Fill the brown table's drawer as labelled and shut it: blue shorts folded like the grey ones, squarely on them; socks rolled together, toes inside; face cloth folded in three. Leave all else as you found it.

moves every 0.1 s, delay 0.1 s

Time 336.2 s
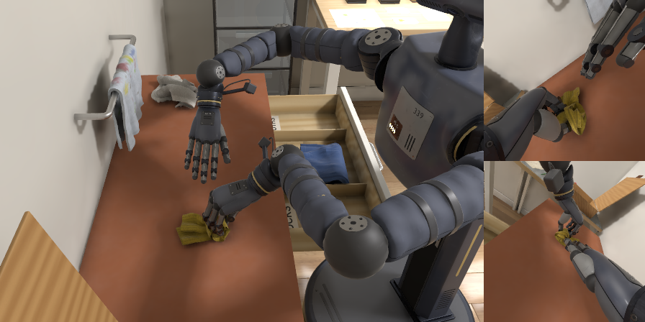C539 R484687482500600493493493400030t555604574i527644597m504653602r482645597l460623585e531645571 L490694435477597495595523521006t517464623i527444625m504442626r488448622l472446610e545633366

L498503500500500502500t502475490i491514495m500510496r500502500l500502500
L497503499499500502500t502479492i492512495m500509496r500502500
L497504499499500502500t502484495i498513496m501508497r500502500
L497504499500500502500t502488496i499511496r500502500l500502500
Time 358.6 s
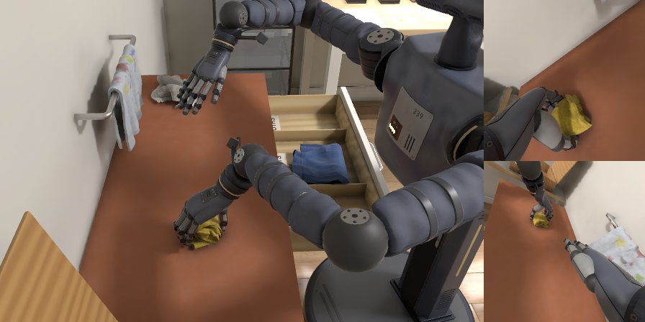C539 R485661513499600500443500418029t555604574i527644597m504653602r482645598l460623585e552630588 L481695431500600500598500521059t515488624i521415626m504413626r487413622l473416610e545630367

Lt500497500i500505500m500511500r500506500l500503499
Lt500498500i500505500m500505500r500505500l500502500
Li500504500m500504500r500504500
Lt501495499m500502499r500507500l500505500
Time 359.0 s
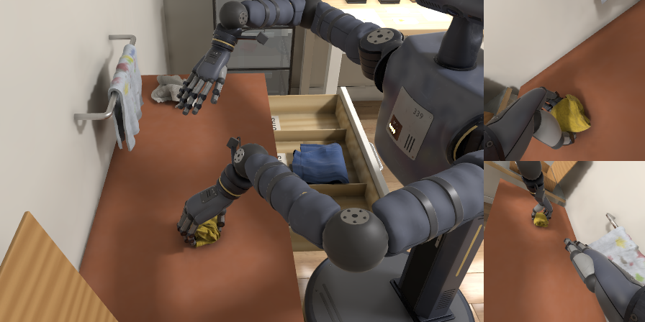C539 R485661513499600500443500418029t555604574i527644597m504653602r482645598l460623585e552630588 L481695431500600500598500521046t515483624i521422626m504424626r487422622l473422609e545630367

Lt502479496i500512498m500508498r500507500l500506500
Lt503467490i499518496m500511497r500506500
Lt502476494i499514497r500505500l500504500
Lt500493499i500506499m500506500r500506500l500506500
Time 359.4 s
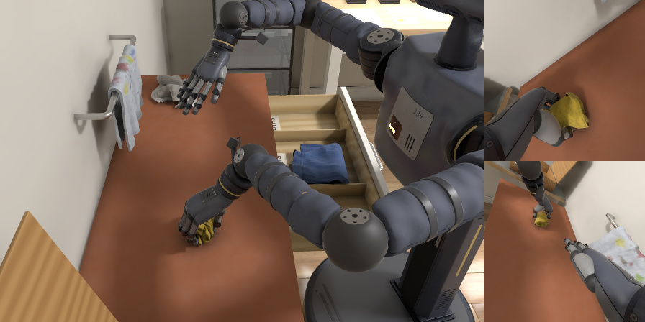C539 R485661513499600500443500418029t555604574i527644597m504653602r482645598l460623585e552630588 L481695431500600500598500521012t517461620i521435624m504433623r487430622l472428609e545630367

L501500500t499503502i500504500r500507500l500507500
Lt499505502i500503500m500502501r500506500l500506500
Lt499505502m500502501r500505500l500505500
L500500501t500505502
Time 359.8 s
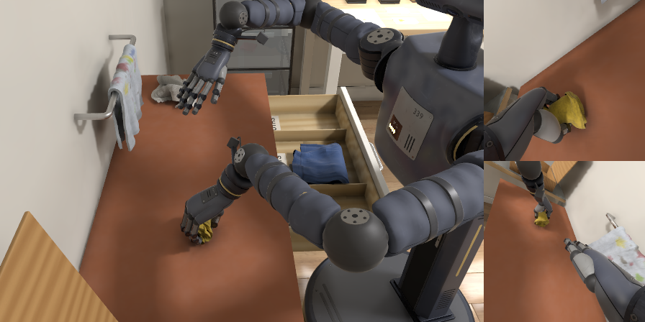C539 R485661513499600500443500418029t555604574i527644597m504653602r482645598l460623585e552630588 L481695431500600500598500521013t516464622i521436624m504436624r487437622l472435609e545630367

Lt500504501i500500501r500502500l500502500
Lr500502500l500502500
L501500500m500501500
Lt500501501r500502500
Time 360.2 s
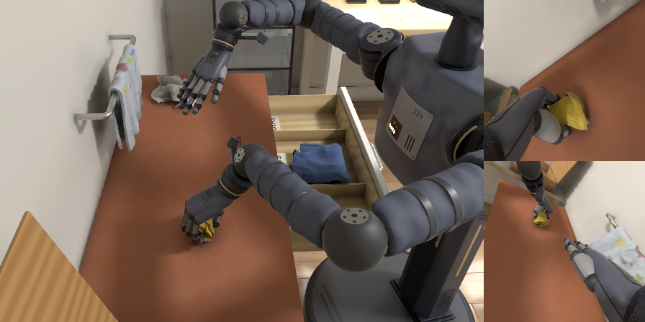C539 R485661513499600500443500418029t555604574i527644597m504653602r482645598l460623585e552630588 L481695431500600500598500521018t515470623i521436625m504437625r487440622l472439609e545630367

hold
Ll500501500
Li500501500m500501500r500501500
Ll500501500
hold
L501500501r500501500l500501500
Li500501500
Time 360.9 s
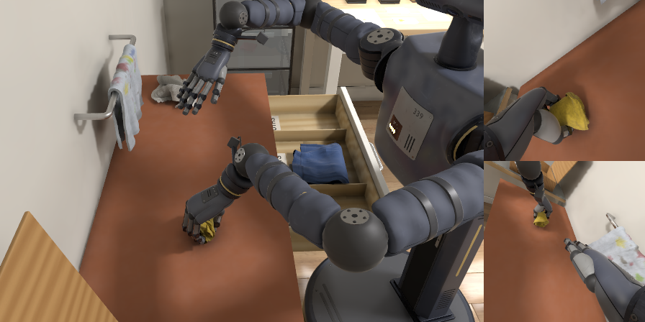C539 R485661513499600500443500418029t555604574i527644597m504653602r482645598l460623585e552630588 L482695431500600500598500521018t515471624i521436625m504438625r487442622l472440609e545630367

hold
hold
Lt500499500m500501500
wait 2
Li500501500r500501500l500501500
L500498500t500499500
L500494500m500501500
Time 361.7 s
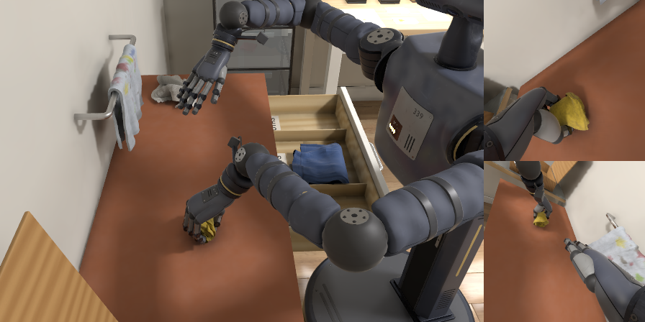C539 R485661513499600500443500418029t555604574i527644597m504653602r482645598l460623585e552630588 L482695432500600500598500521017t515470624i520437626m504439625r487443622l472442609e545630367

L501489500
L501482499t500499500i501501500e502486497
L502478499500502501500r500501500
L503482500500504501500i500502500m500501500l501501500
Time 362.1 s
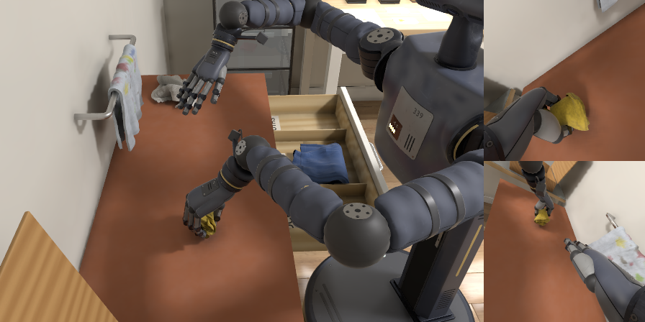C539 R484661513499600500443500418029t555604574i527644597m504653602r482645598l460623585e552630588 L482688432499600500598501520016t515470625i521438626m504440625r487444622l472442609e545625366

R500500500 L505488502500507500500t500498499
L506491503500510499500
L509492505500511500500t500498500m500501500r500501500l500501500
L513493507500512500500
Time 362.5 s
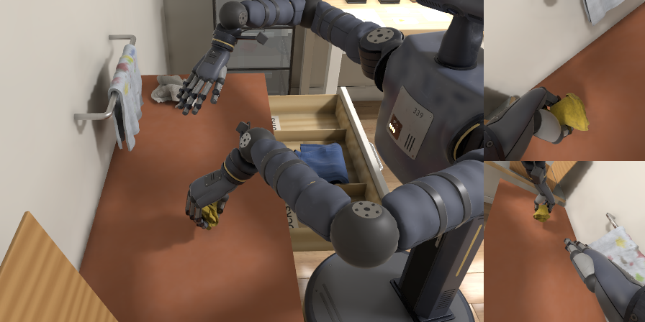C539 R484662513500600500443500418029t555604574i527644597m504653602r482645598l460623585e552630588 L485684433500600500600500507015t515469624i521439626m504440625r487445622l473443609e547623363

L516493509500512500500
L518494511500512500500m500501500
L520495511500511500500t500498500i500502500r500501499l500501500
L521496512500511500500e503494496
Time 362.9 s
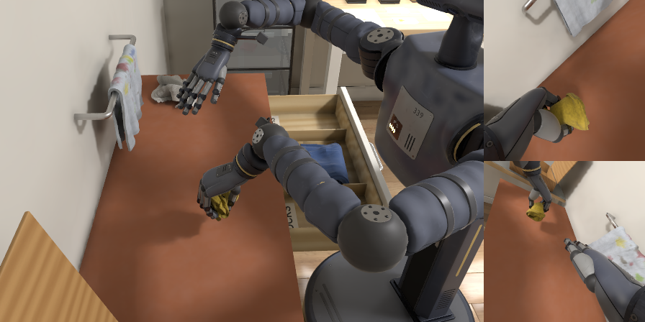C539 R484661513500600500443500418029t555604574i527644597m504653602r482645598l460623585e552630588 L493681437499600500599501489014t515469625i521439626m504441625r487446622l472444609e549622360

L522496513500512499500m500501500
L523497513500512499500t500497499i500502499m500502500r500501500l500501500
L523497514500512500500i500502499
L523497513500512500500i500502499l500501500
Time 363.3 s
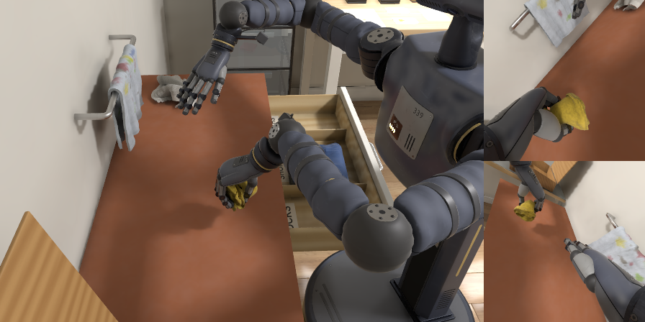C539 R484661513500600500443500418029t555604574i527644597m504653602r482645598l460623585e552630588 L501680443500600500596500473012t516468625i521440626m504442625r487447621l472445609e549620359

L523498513500511500500r500501500
L522499512500511500500e501496499
L521499512500512499500
L520499510500512499500
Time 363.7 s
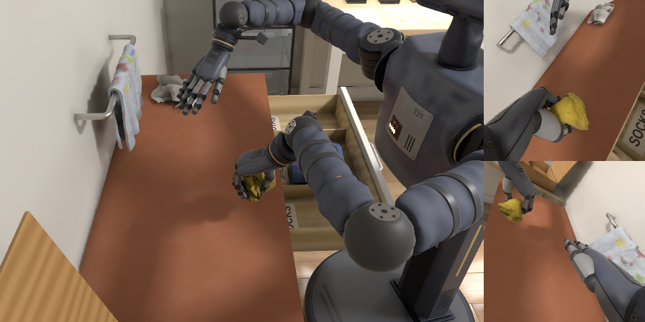C539 R484662513499600500443500418029t555604574i527644597m504653602r482645598l460623585e552630588 L511679448499600500590501457011t516468624i521440625m504443626r487447621l472446609e550620359

L519499510501512500500t499498500
L518500509501512500500
L518500509500512500500
L518501509500512500500
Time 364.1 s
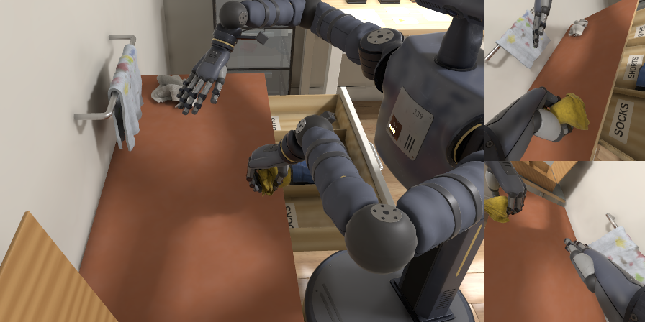C539 R484661513499600500443500418029t555604574i527644597m504653602r482645598l460623585e552631588 L520679453499600500580500439011t515468625i521440625m504443626r487447621l472446609e550620358

L518501509500511500500i500502500
L518501508500511499500
L518501508500512499500e499497502
L519502509500512500500m500501500r500501500l500501500e498497504
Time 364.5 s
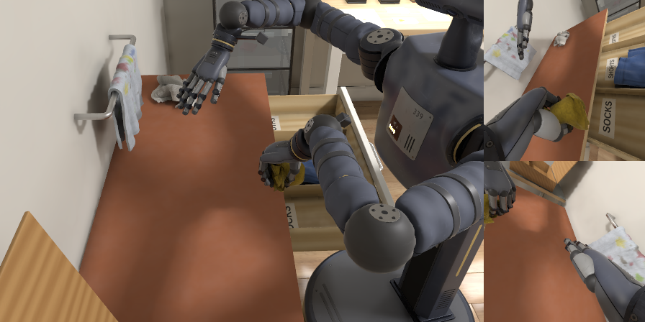C539 R484661513499600500443500418029t555604574i527644597m504653602r482645598l460623585e552631588 L527679457500600500569500428011t515468625i521441626m504443626r487448621l472446609e550620359

L518502509500512500500
L518503508500512500500
L518503507500512500500t500497499
L518503507500511500500m500501499
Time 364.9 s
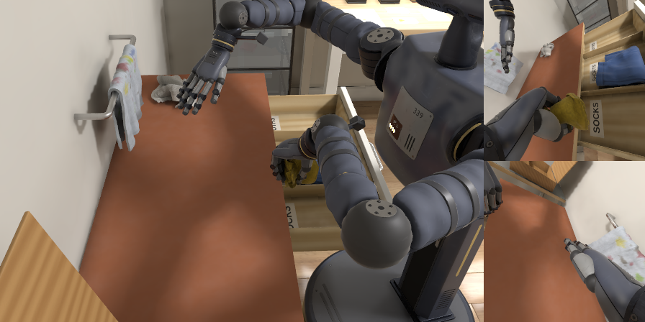C539 R484662513500600500443500418029t555604574i527644597m504653602r482645598l460623585e552630588 L536681461499600500553500415011t516468625i521441626m504443626r487448621l472447609e549620360

L517503508500511500500
L517503507500512499500
L517503506500512499500m500501500
L516504506500512500500
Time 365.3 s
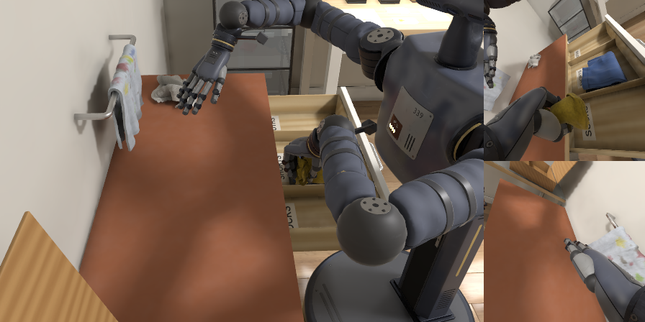C539 R484661513499600500443500418029t555604574i527644597m504653602r482645598l460623585e552630588 L542682464500600500540500408010t516467624i521441626m504443625r487448621l472447609e548620362

L515504506501512500500
L515504505501511500500e498498506
L514506504500510500500e497498507
L514510504500509500500
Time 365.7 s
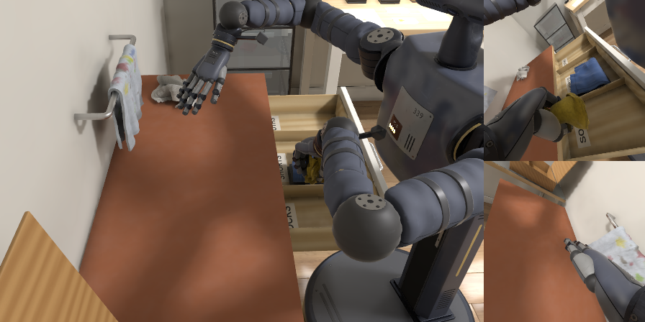C539 R484661513499600500443500418029t555604574i527644597m504653602r482645598l460623585e552630588 L550684467500600500521500402010t516467624i521441626m504444625r487448621l472447609e546620364

L513514504500508500500
L513519503500507500500
L512522503500507500500
L512525503500507500500
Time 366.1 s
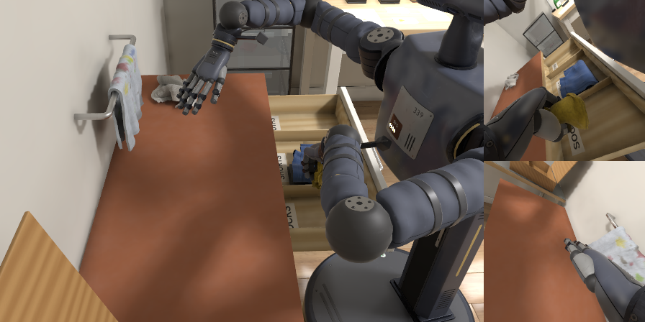C539 R484662513499600500443500418029t555604574i527644597m504653602r482645598l460623585e552630588 L555691468500600500512500401010t516467624i521441626m504444625r487448621l472447609e545624366

L510524503500506500500
L506518501500504500500
L503510500500502500500
L502504500
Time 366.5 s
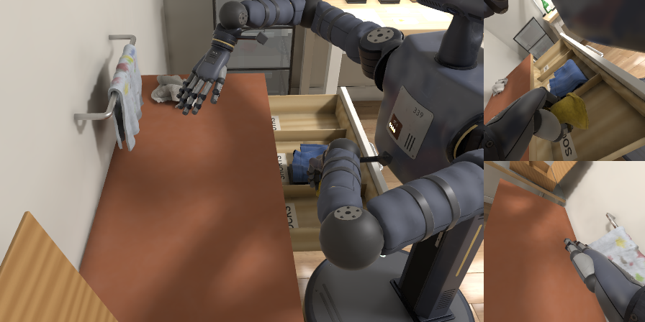C539 R484661513499600500443500418029t555604574i527644597m504653602r482645598l460623585e552630588 L558700469500600500504500400010t516467624i521441626m504444625r487448621l472447609e544631368

hold
hold
hold
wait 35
L500504501
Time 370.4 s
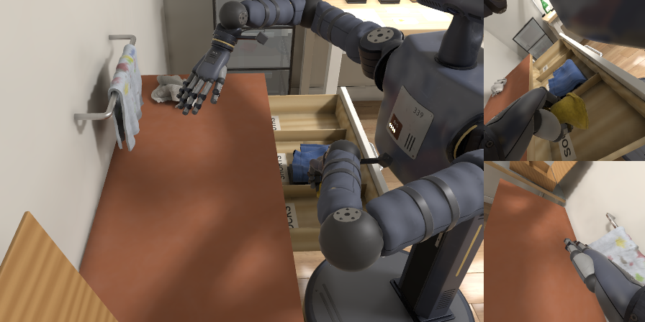C539 R484661513499600500443500418029t555604574i527644597m504653602r482645598l460623585e552630588 L558700469500600500504500400010t516467624i521441626m504444625r487448621l472447609e544632369

L500509501
L501516501
L501522501
L501526501
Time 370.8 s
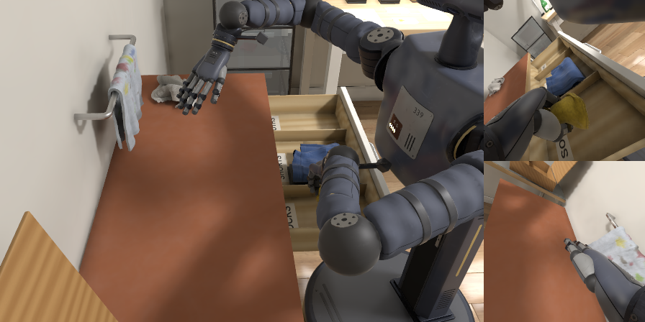C539 R484661513499600500443500418029t555604574i527644597m504653602r482645598l460623585e552630588 L559706470500600500503500400010t516467624i521441626m504444625r487448621l472447609e544636369

L501527501
L501526501
L501524501
L500518501
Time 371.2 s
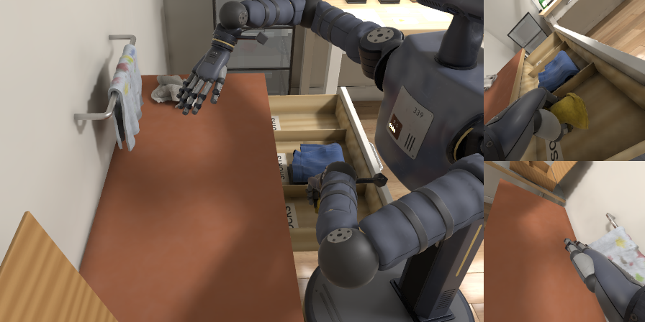C539 R484661513499600500443500418029t555604574i527644597m504653602r482645598l460623585e552630588 L559718470500600500503500400010t516467624i521441626m504444625r487448621l472447609e545647370

L500511501
L500505500
hold
hold
